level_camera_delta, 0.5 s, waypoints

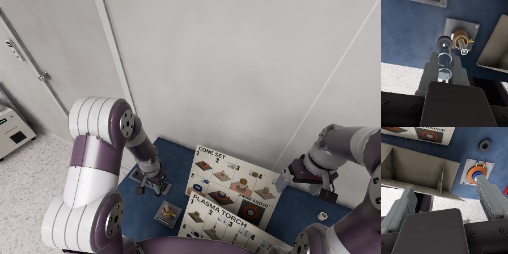R 332 506 247, 0 100 0, 100 0 -8, 94. L -149 682 347, -1 100 2, 90 2 -43, 20. Base. Camera 913, 0 70 72, 100 0 0

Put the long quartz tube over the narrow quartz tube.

R500500500500500500500 L537511459498499499480 B500500500
